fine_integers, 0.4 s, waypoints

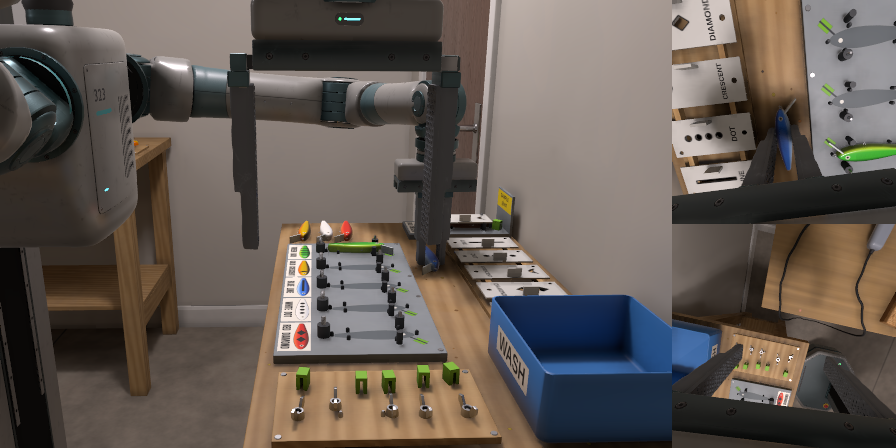R 448 -467 216, 0 0 -100, -100 -7 1, 128. L 624 52 7, 0 0 -100, -100 -3 0, 23. Base. Camera 427 -909 350, 4 96 -28, 100 -4 0
44836,-46726,21637,22966,-21356,-24,12800,62440,5234,721,-22563,21830,59,2255,0,0,0

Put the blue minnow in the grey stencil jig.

44820,-46618,21689,22962,-21350,-13,12800,61824,4539,4415,-24331,19807,34,1591,0,-4,7
